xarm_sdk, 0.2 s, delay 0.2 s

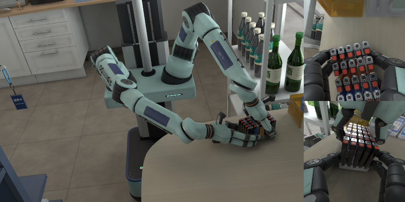R 623 407 875, -23 90 -38, 94 30 15, 79, tips 0 -47 176, 15 61 178, -15 49 179. L 599 493 878, -14 41 -90, 98 15 -9, 80, tips 0 49 177, 15 -61 178, -15 -46 179. Camera 1603 95 1772, -82 -5 -57, 3 99 -13
right.set_servo_cartesian([622.6, 407.2, 874.7, 158.7, -66.2, 127.5])
right.set_gripper_position(441)
right.move_thumb(0.0, -46.5, 175.9)
right.move_index(15.2, 61.2, 178.1)
right.move_middle(-15.2, 48.6, 178.7)
left.set_servo_cartesian([599.1, 493.4, 878.0, -174.5, -25.5, 96.4])
left.set_gripper_position(449)
left.move_thumb(0.0, 49.4, 177.0)
left.move_index(15.2, -60.7, 178.3)
left.move_middle(-15.2, -46.2, 178.5)

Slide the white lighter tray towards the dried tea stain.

right.set_servo_cartesian([623.4, 405.9, 876.9, 159.0, -66.2, 127.2])
right.set_gripper_position(449)
right.move_thumb(0.0, -47.7, 175.7)
right.move_index(15.2, 61.6, 178.1)
right.move_middle(-15.2, 49.4, 178.7)
left.set_servo_cartesian([599.1, 492.5, 880.8, -174.5, -25.5, 96.3])
left.set_gripper_position(459)
left.move_thumb(0.0, 50.5, 176.9)
left.move_index(15.2, -61.7, 178.3)
left.move_middle(-15.2, -47.3, 178.5)
